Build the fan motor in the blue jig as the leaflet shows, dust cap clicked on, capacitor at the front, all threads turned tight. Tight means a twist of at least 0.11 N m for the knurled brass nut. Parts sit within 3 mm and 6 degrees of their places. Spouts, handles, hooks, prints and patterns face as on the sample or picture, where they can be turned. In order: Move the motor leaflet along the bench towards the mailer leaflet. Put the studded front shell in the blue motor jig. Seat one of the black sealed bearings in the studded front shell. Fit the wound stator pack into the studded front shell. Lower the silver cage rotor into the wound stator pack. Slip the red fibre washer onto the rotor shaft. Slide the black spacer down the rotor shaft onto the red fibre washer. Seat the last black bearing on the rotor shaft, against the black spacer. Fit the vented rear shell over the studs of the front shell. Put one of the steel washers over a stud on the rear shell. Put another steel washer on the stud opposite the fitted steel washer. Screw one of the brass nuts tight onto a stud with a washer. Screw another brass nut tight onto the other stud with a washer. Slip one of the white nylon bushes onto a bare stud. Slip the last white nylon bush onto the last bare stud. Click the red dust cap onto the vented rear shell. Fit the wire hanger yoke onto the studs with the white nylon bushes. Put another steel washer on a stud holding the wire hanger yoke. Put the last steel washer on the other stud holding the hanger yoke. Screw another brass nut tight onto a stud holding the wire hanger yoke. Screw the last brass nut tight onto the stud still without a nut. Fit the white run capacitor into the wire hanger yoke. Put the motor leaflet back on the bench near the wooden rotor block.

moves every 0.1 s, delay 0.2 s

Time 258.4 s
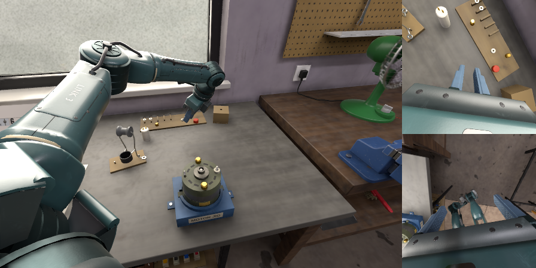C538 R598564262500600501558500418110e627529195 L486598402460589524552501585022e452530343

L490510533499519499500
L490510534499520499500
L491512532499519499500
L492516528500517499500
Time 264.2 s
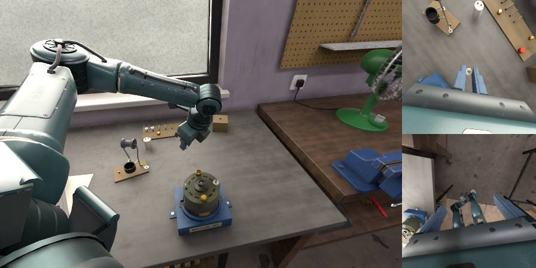C538 R598564262500600501558500418110e627530195 L486602365466591524560501580015e434529340

L502494486500497500500
L504488471500494500500
L505484461500492500500
L505483457500491501500
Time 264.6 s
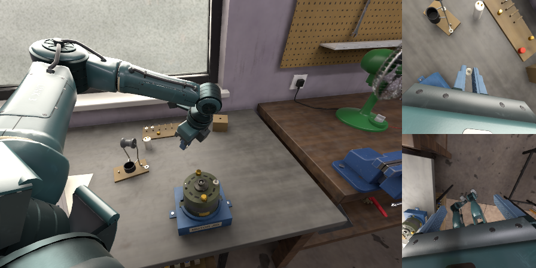C538 R598564262500600501558500418110e627530195 L486601363466591524558501581015e434528339

L506483454499490501500
L506484454499490500500
L506486454500491500500e513489501
L506489455500491500500e517489501
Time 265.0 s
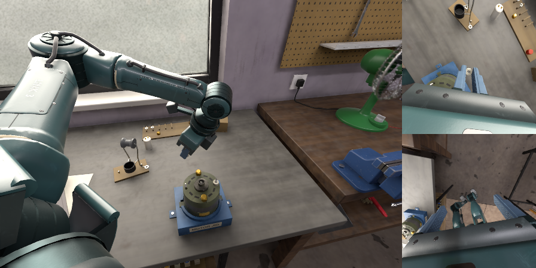C538 R598564262500600501558500418110e627530195 L488594346463591520548500588015e436525340

L506498460499492500500e518493502
L504506470499493500500
L502507483
L501503494
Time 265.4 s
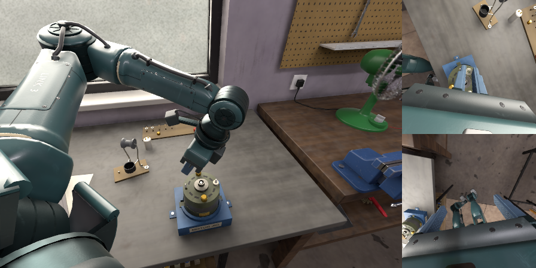C538 R598564262500600501558500418110e627530195 L491590328461591515537500593015e442522340

hold
hold
L500500500
L499501500
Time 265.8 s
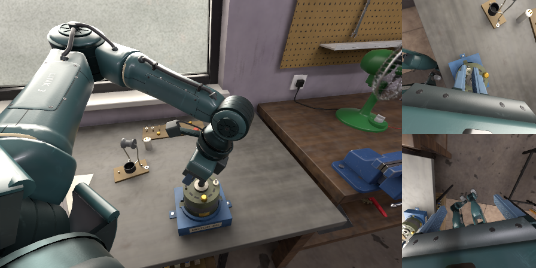C538 R598564262500600501558500418110e627530195 L491592323460591514533501594015e445522341

L495505502
L492510503
L493511503
L496509501
L499507500
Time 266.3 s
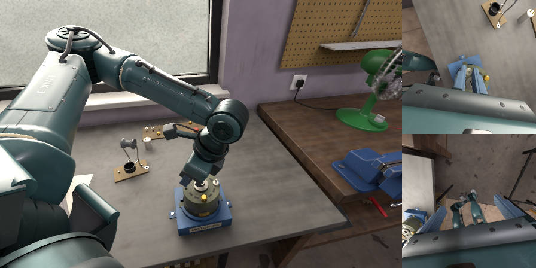C538 R598564262500600501558500418110e627530195 L489594324460591514533501594015e443523341

L500507500
L500508500
L500510500
L500511500
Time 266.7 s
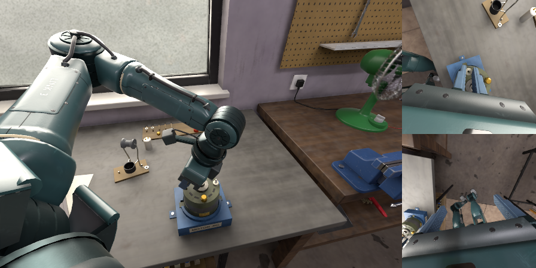C538 R598564262500600501558500418110e627530195 L489597324460591514533501594015e443525341

L500511500
L500507500
hold
hold
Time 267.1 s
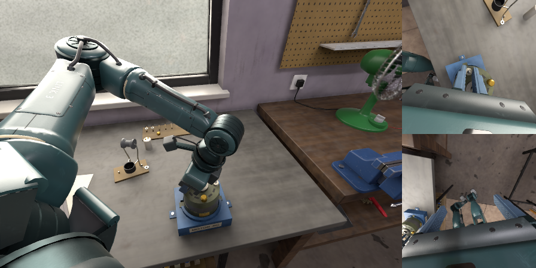C538 R598564262500600501558500418110e627530195 L489602324460591514534501594015e444528342

L500500500500500500510
L500500500500500500504
hold
L500500500
L500495500
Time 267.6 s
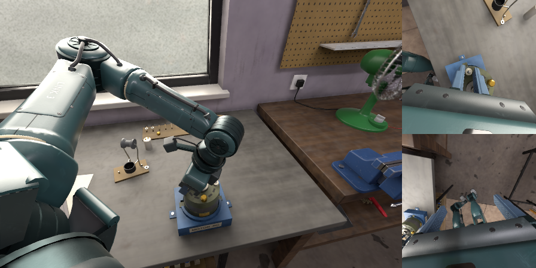C538 R598564262500600501558500418110e627530195 L489602324460591514533500594019e444528342

L500486501
L501477508500502500500
L501472521500506500500
L502479535500510500512e486490495
L502495546500513500500e487498497
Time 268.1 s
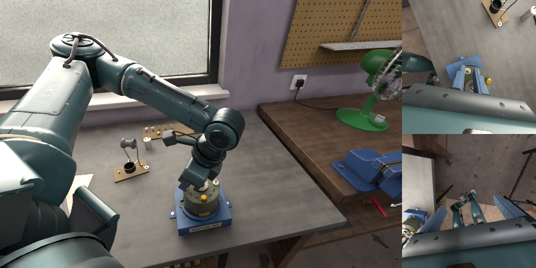C538 R598564262500600501558500418110e627530195 L489597325460591514534500594019e443526341

L502509552500515500500e492505499
L502515554500515500500
L502516554500515500500
L503516553501515500500
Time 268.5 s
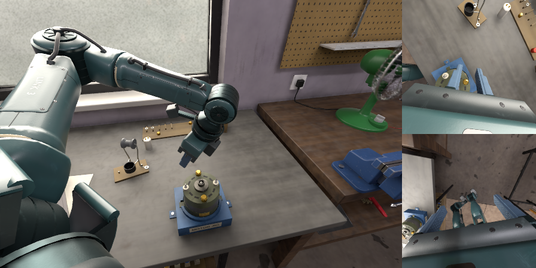C538 R598564262500600501558500418110e627530195 L490593343464591520550501587031e437524340

L503517553501515500500
L503517553501516500500
L503518553501516500500e504507502
L503517553501516500500e508507503
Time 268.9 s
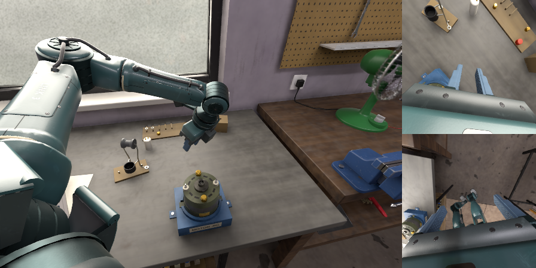C538 R598564262500600501558500418110e627530195 L491600365468591527567501574031e437529340

L503516553501515499500e508509503
L503517553500515499500e512511504
L503517552500515500500
L504517552501515500500
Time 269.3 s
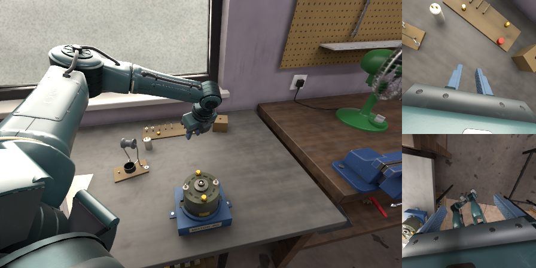C538 R598564262500600501558500418110e627530195 L492606387476591534582501558031e439532342

L504518552501516499500
L504518551501516499500
L503519546501514499500
L503520537501511500500
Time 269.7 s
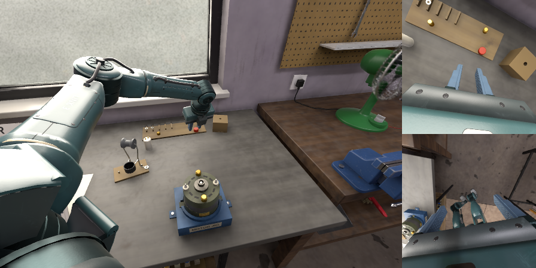C538 R598564262500600501558500418110e627530195 L492613409483591538592501539031e447538343

L503517524501507500500
L503510511
hold
hold
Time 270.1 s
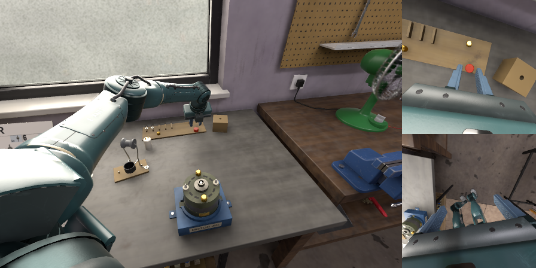C538 R598564262500600501558500418110e627530195 L493621424490591540597500524031e458548344

hold
hold
L500508500
L500515500
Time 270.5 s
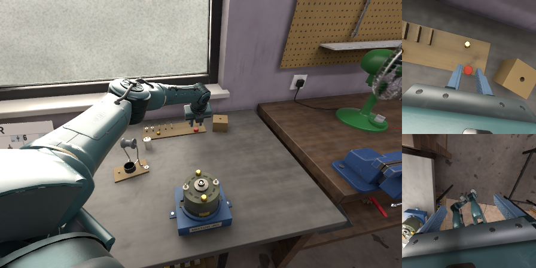C538 R598564262500600501558500418110e627530195 L494622425490591541597500523031e458549344

L501516500
L501513500
L500508500
hold
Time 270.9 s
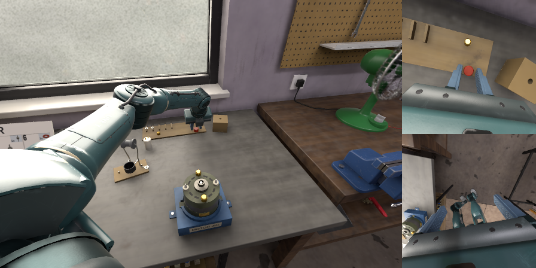C538 R598564262500600501558500418110e627530195 L494627425490591541597500523031e460552343

L500501500
L500500500500500500469
hold
hold
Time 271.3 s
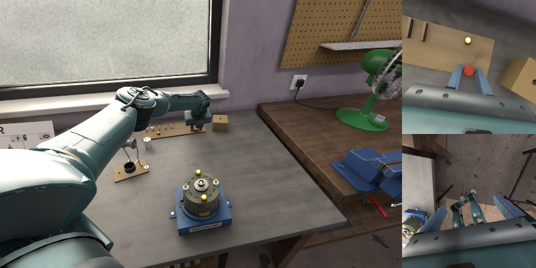C538 R598564262500600501558500418110e627530195 L494628425490591541597500523031e461553343

hold
hold
hold
L501488491e487485503
L501476479500499500500e473470504
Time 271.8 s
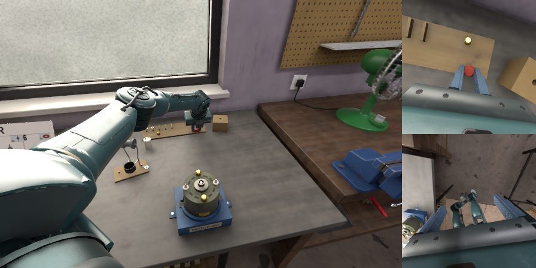C538 R598564262500600501558500418110e627530195 L494628425490591541597500523023e461553343

L501471464499497500500
L502476454499497500500
L503480449499497500500
L503481448499497500500
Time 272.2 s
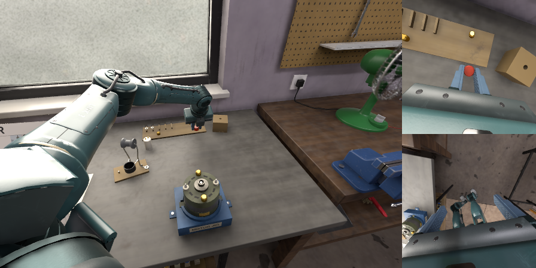C538 R598564262500600501558500418110e627530195 L494619415489591541597500525023e452543344

L503480447499496500500
L503480447500496500500e483483495
L503481448499496500500
L503480447499497500500
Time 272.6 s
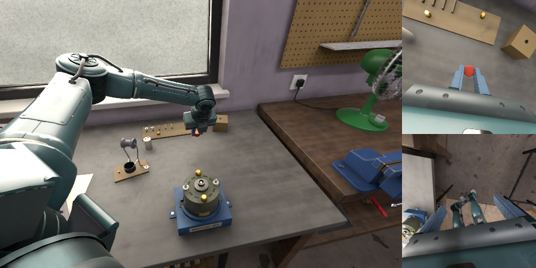C538 R598564262500600501558500418110e627530195 L495611393488591540595500530023e439535342

L503481448499497501500
L503481448499497501500
L504480447499496500500
L504480448500496500500e504486498
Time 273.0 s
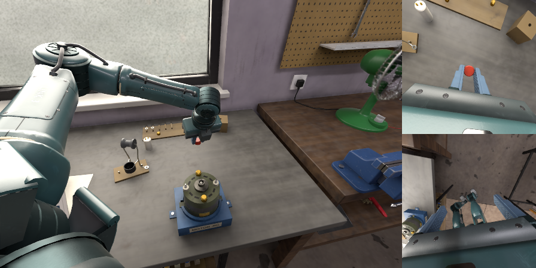C538 R598564262500600501558500418110e627530195 L497603371486591539594500534023e434530340

L504480447500496500500
L503480448499497501500
L503480447499497501500
L504482449499497501500
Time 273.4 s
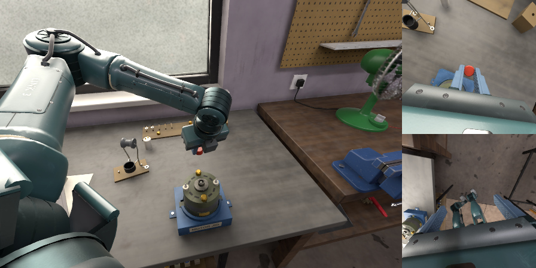C538 R598564262500600501558500418110e627530195 L498594350484591539592500539023e435525339

L504489455499497500500
L503496463499497500500
L501500478
L501501491
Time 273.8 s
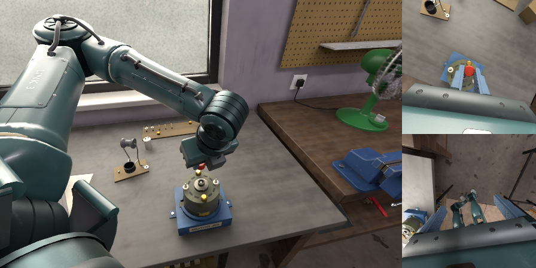C538 R598564262500600501558500418110e627530195 L499588330482591538591500542023e442520339

Le503496499
L500500500500500500500
hold
L500502500
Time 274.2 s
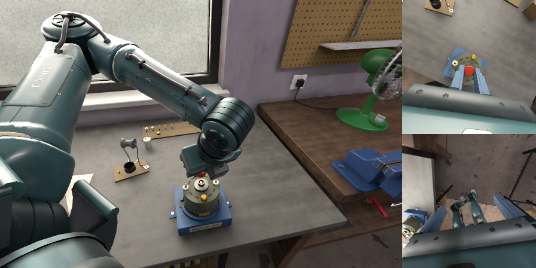C538 R598564262500600501558500418110e627530195 L499588326481591537590501543023e446519340

L501509500
L501516500
L501517500
L500515500
